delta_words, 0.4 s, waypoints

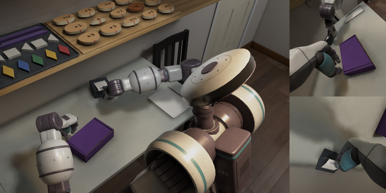R -170 1186 1274, -42 25 87, -9 94 -32, 0, tips 21 48 153, 25 64 155, 9 55 80. L -309 1139 881, -13 99 10, -40 4 -91, 18, tips 21 -39 153, 30 -77 155, 6 -77 155. Base. Camera 2087, 5 69 72, 100 -7 0

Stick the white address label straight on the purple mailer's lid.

R right 4 up 38 near 59 tipaway 0 open 1t501507498i501493498m500500499 L right 0 close 1t500500499i500500500m500500500 B500500500
